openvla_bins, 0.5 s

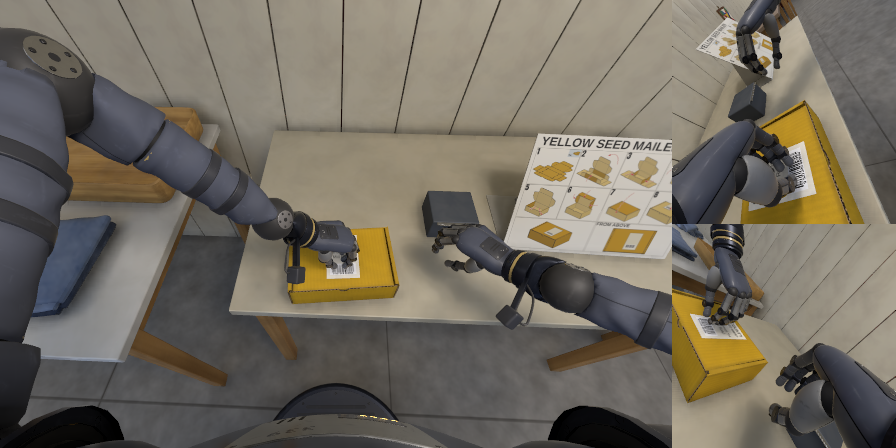R 232 67 631, -26 25 93, -56 -82 6, 23, tips 15 28 124, 21 66 125, 5 66 125, -12 66 122, -27 69 109. L 8 89 667, 5 56 83, -97 23 -9, 10, tips 15 -34 124, 21 -59 125, 4 -60 125, -12 -60 122, -27 -62 109. Base. Head 0 55. Camera 698, 0 -57 -82

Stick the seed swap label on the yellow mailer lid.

128 128 128 128 128 128 62 128 128 128 128 128 128 128 128 128 128 128 128 128 128 128 129 142 129 128 128 128 28 128 128 128 128 128 128 128 128 128 128 128 128 128 128 128 128 128 128 128 128
